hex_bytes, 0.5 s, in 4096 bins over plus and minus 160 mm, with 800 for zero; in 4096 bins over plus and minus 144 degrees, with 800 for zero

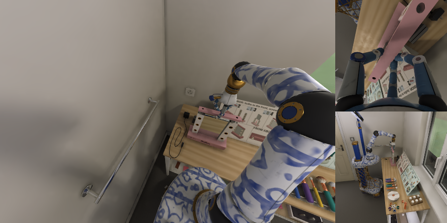R 302 498 412, -3 100 -7, 36 8 93, 20, tips 0 -26 147, 8 12 142, -7 12 142. Base. Head 22 50. Camera 809, 0 76 64, 100 0 0

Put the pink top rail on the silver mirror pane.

7F281B8458037F2812F61800800800800800800800800800800800800800800
